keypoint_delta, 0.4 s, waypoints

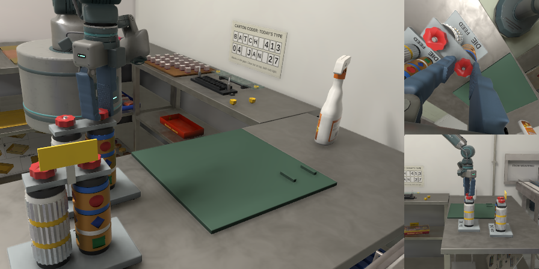R -186 282 730, 0 100 0, 38 0 92, 32. Camera 477, 3 41 91, 100 -7 0

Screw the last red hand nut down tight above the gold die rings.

R509500487478499542522499459
